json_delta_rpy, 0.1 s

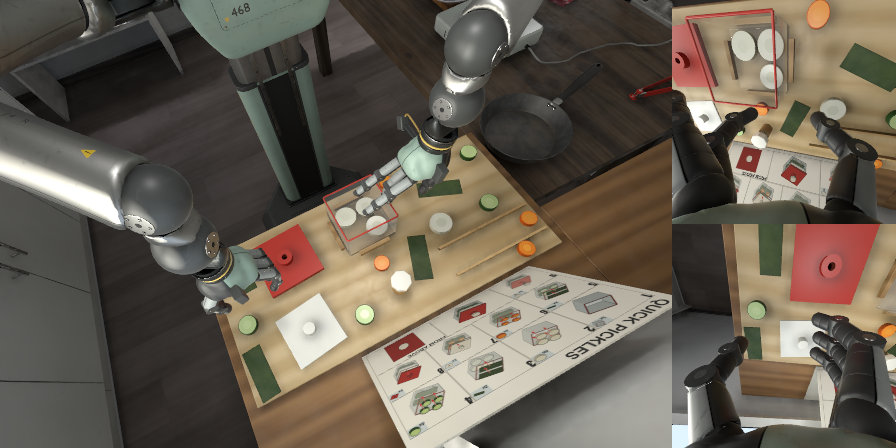R 532 -266 164, -1 0 -100, -20 98 1, 76, tips 0 -52 145, 23 39 147, 0 41 147, -23 39 146. L 493 96 155, -3 -24 -97, 8 97 -24, 62, tips 0 41 145, 23 -102 129, 0 -39 147, -23 -102 129. Base. Camera 777 -138 761, -43 11 -90, 44 89 -10

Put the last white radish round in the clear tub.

{"right": {"position": {"x": 9.5, "y": -6.1, "z": 0.2}, "rotation": {"roll": -0.1, "pitch": -0.3, "yaw": -0.5}, "grip": 0.44, "thumb": {"thumb_x": 0.0, "thumb_y": 2.0, "thumb_z": 0.2}, "index": {"index_x": 0.0, "index_y": -3.5, "index_z": 0.1}, "middle": {"middle_x": 0.0, "middle_y": -3.3, "middle_z": 0.1}, "ring": {"ring_x": 0.0, "ring_y": -3.5, "ring_z": 0.1}}, "left": {"position": {"x": 10.6, "y": 15.8, "z": -10.3}, "rotation": {"roll": 2.1, "pitch": -0.1, "yaw": 6.4}}}
